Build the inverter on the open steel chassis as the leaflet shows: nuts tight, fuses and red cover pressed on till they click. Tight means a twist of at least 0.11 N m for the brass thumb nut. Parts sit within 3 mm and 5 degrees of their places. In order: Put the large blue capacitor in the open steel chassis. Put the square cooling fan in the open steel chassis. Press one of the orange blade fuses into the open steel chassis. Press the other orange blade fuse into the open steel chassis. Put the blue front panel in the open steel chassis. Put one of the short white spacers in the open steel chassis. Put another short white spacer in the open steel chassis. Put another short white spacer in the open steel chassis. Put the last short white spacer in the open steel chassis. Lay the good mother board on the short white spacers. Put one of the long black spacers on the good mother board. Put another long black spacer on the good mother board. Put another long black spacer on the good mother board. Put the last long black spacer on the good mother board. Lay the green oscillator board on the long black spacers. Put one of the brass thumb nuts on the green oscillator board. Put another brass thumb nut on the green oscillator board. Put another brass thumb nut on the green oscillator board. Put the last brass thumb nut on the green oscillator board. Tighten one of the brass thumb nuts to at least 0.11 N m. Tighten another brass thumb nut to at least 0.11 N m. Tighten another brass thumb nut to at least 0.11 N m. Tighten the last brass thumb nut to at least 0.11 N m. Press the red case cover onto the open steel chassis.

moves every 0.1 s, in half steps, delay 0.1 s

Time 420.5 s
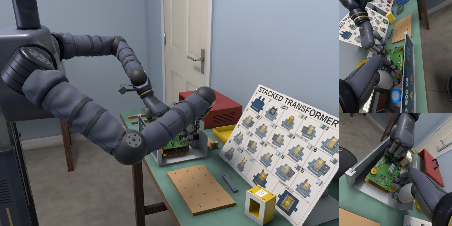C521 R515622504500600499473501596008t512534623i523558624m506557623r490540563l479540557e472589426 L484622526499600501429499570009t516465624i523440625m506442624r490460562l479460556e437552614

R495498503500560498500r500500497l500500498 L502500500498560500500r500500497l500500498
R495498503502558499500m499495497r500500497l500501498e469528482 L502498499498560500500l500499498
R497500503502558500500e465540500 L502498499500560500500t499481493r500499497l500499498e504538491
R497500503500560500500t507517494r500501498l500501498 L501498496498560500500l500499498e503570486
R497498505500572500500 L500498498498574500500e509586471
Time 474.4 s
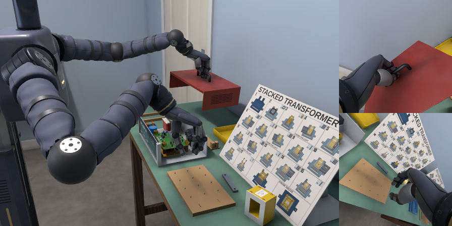C521 R513601447507596471597500525021t515529625i523564626m506565625r490540566l479539560e451572383 L536585592513599504407514465000t515451622i521445625m505455623r488454620l473443609e435560614

L444496408
L444498406498500500500r501501500l501501500
L444498406
L444498406498500501500
L444498408l500502500
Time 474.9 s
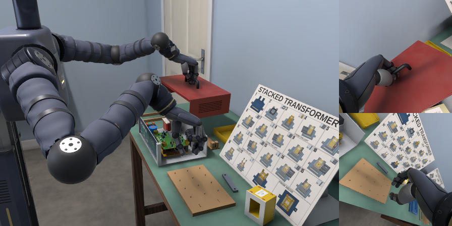C521 R513601447507596471597500525021t515529625i523564626m506565625r490540566l479539560e451572383 L520585567514599503407514466000t515451622i521445625m505455623r488454621l473443609e436564612

L444498408498502501500e526506469
L444496408e529504466
L444496408l501502499e533508458
L449496414498500501500l501503499e534508453
L454496425e531502456
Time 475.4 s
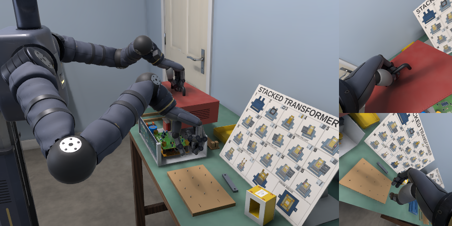C521 R513601447507596471597500525021t515529625i523564626m506565625r490540566l479539560e451572383 L505585542514599501407513466000t516451622i521445625m505455623r488454621l473444609e443566603

L466500446l501502500e524490471
L481508469e513486489
L491508487m500508496e505492497
L497502497l501502499e501496502
hold
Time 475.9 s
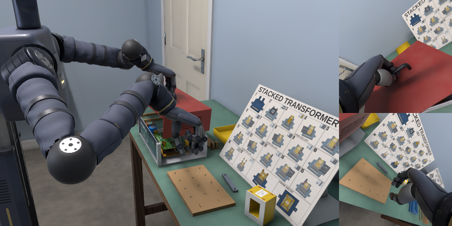C521 R513601447507596471597500525021t515529625i523564626m506565625r490540566l479539560e451572383 L497587530513599500407512466000t516451622i521445625m505455623r488454621l473445609e448565596

hold
Li497529484
L498496500r499500500l500501500
hold
hold
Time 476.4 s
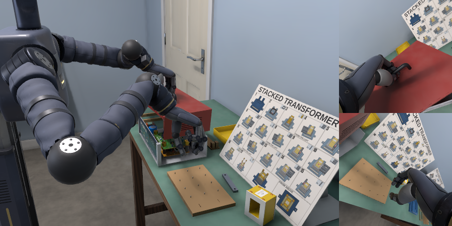C521 R513601447507596471597500525021t515529625i523564626m506565625r490540566l479539560e451572383 L497587530513599500407512466000t516451622i522445625m506456623r488454621l473445609e448565596

L498498500499506498500i497528484l501502499
L498500500495510495500
L496500501493514494500m499507495r502505498
L496502501492518492500i497528485
L496506501492516492500r501504498l500501500
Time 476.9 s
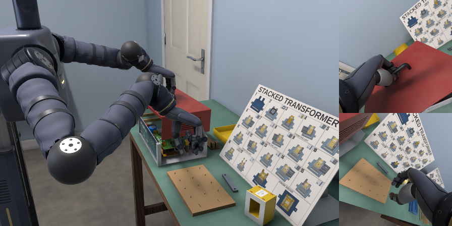C521 R513602446507596471597500525021t515529625i523564626m506565625r490540566l479539560e451572383 L497588529515599496405514472000t516451622i522445625m506456623r488455621l473446609e445566599

L496508501493512494500r500502499
L499510496
L502510492
L502514492
L501516496l501501500
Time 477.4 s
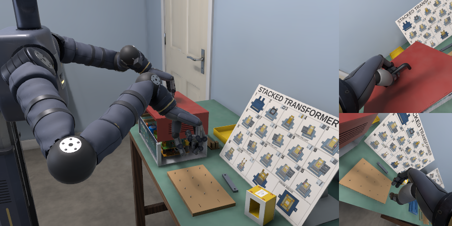C521 R513601447507596471597500525021t515529625i523564626m506565625r490540566l479539560e451572383 L497591529519598490403517480000t517451622i522445625m506455623r488456620l473446609e441570603

L500516498502500500500
L498512500
L498506500m499507496l500502499
hold
L498496500
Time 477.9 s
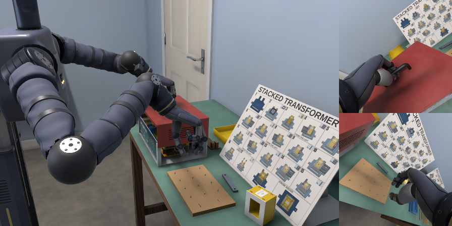C521 R513602447507596471597500525021t515529625i523564626m506565625r490540566l479539560e451572383 L497596528518598491403516480000t516451622i522445625m506455623r488456620l473446609e441572603

Li497529484m501506497
hold
Lm501505498
Lt508462473
hold
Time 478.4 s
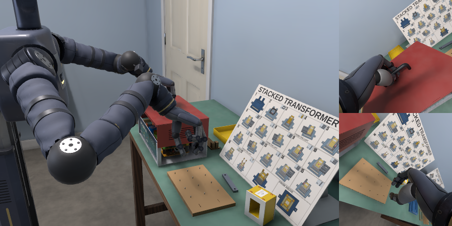C521 R513602447507596471597500525021t515529625i523564626m506565625r490540566l479539560e451572383 L497596528518598491403516480000t515451622i521445625m503457623r488456620l473446609e441572603

hold
L498494501
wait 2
Lt509461472
hold
L498500500
L499510498502500500500
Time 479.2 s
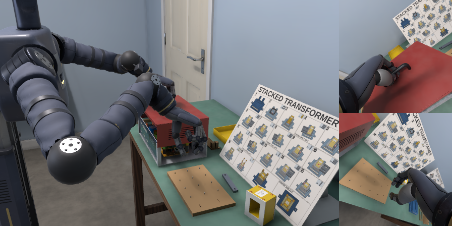C521 R513602447507596471597500525021t515529625i523564626m506565625r490540566l479539560e451572383 L497596528518598491403516480000t515451622i521445625m503457623r488456620l473446609e441572603

L499518496504500501500e503500497
L499522496504500501500
L499526498
L499530498502500500500
L500532500
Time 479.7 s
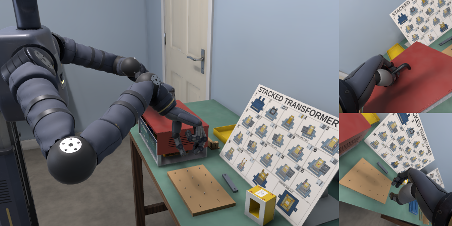C521 R513602446507596471597500525021t515529625i523564626m506565625r490540566l479539560e451572383 L497603527518598493403516481000t515450622i521445625m503457623r488456620l473446609e440574602

L498530500
L498524500
L498518500
L498512500t510461472i497530484m501504498r500502499l500502500
L500508500
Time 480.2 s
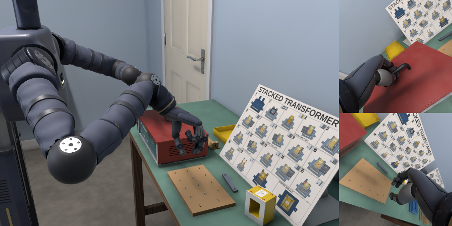C521 R513601447507596471597500525021t515529625i523564626m506565625r490540566l479539560e451572383 L497611527517598493403516481000t515451622i521445625m503457623r488456620l473447609e438578602

L500506500
hold
Li497530483r501501499l500503499
hold
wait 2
L498508500
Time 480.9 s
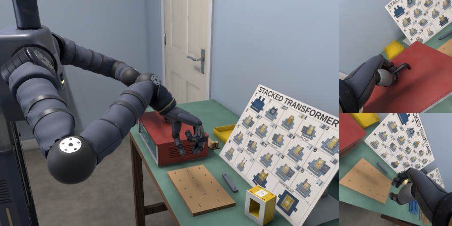C521 R513601447507596471597500525021t515529625i523564626m506565625r490540566l479539560e451572383 L497612527518598493403516481000t515451622i522445626m504457623r488456620l472447609e438579602

L498518500
L498528500e496506501
L498534500t511461471m501503499l501503499
L498536500t507462473i497527486m502507496r500502499
hold
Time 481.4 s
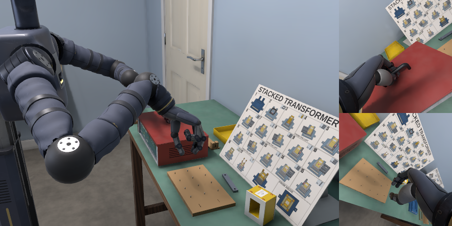C521 R512601447507596471597500525021t515529625i523564626m506565625r490540566l479539560e451572383 L497613527520598494403518481000t515450622i522445626m504457621r488456620l472448609e437579602

Ll501502500
Lr501502499
L498532500
L498522500
L498510500l500503499
L498498500r500501499
L498490500l501503499
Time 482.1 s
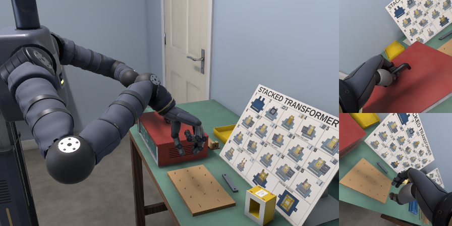C521 R513601446507596471597500525021t515529625i523564626m506565625r490540566l479539560e451572383 L497613527519598494403517481000t515450621i522445626m504458621r489457619l472448609e437579602

L498488500
hold
Lr500501500
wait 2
L500494500t503479489i498514494m501503498l501502499
L500496500t500499500i500501500m500501500r500500499l501500500
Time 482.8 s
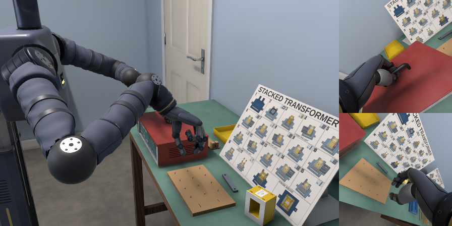C521 R513601447507596471597500525021t515529625i523564626m506565625r490540566l479539560e451572383 L497613527517598493403516481000t515450622i522445626m504458622r488456620l472448610e437579602

Lt500501500i500499500m500498500r500498500l500498500
L499496498502500500500t499502500i500498500m499497500r500497500l500497500
L498498500t499503499i500497499m499496500r500496500l499496500
Lt499509500i500494499m498486502r500488501l500492500
Lt499521502i500487500m498479503r500483502l500489500
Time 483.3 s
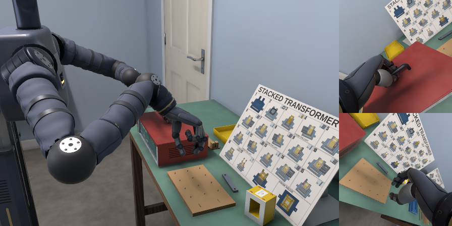C521 R513601446507596471597500525021t515529625i523564626m506565625r490540566l479539560e451572383 L497612527518598493403516481000t516453622i522441626m504455621r488452619l472443610e438579602

Li499491500m500480503r499486502
Lt500513502i499496500m500488502r500493500l500492500
Lt500507501m502495501r500493500l500494500
Lt500507501
Lt500507501r500496501
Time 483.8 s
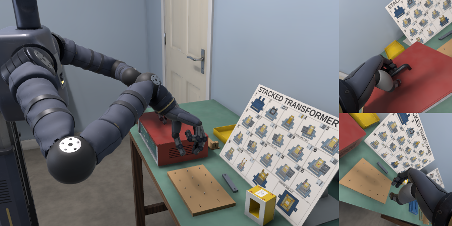C521 R513601447507596471597500525021t515529625i523564626m506565625r490540566l479539560e451572383 L497612527518598494403516481024t515470623i521431626m503432625r488434621l473430610e438578602

Lt500508501
hold
L498500500t499508501
L498484500t499507502
L498466500
L500448500t500498500e516472502
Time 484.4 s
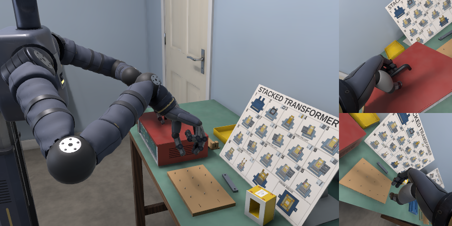C521 R513601447507596471597500525021t515529625i523564626m506565625r490540566l479539560e451572383 L497610527517598494403516481032t515478625i521431626m504432625r488431622l473429610e438578602

L499438506t501496499e515464506
L489436530t500496499e495466528
R500500500 L478440558e473466551
L470454583t500499500e448470570
L467472595e430474576
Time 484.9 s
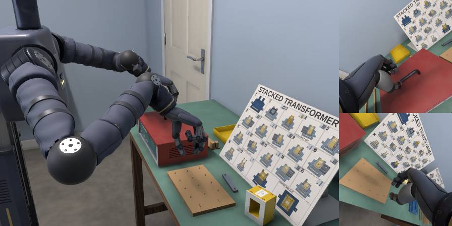C521 R513602446507596471597500525021t515529625i523564626m506565625r490540566l479539560e451572383 L495594533518598494403516481029t515476624i521431626m504432625r488431622l473429610e438569607

L474484576
L482490549
L492496523
hold
hold
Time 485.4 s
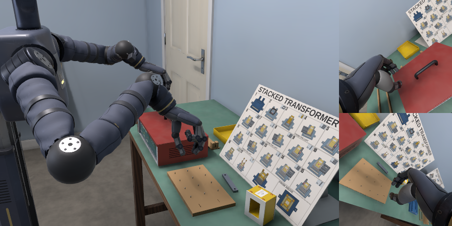C521 R513601447507596471597500525021t515529625i523564626m506565625r490540566l479539560e451572383 L489590551518598494403516481028t515475624i521431626m504432625r488431622l473429610e424565621

L500500500
hold
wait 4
L502500500
hold
hold
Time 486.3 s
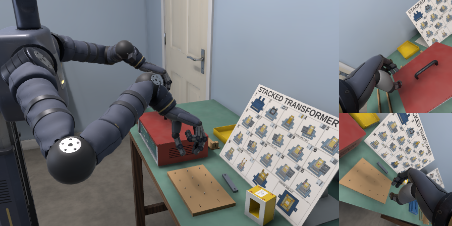C521 R513601446507596471597500525021t515529625i523564626m506565625r490540566l479539560e451572383 L489590551518598494403516481028t515475624i521431626m504432625r488431622l473429610e424565621

hold
hold
hold
hold
hold
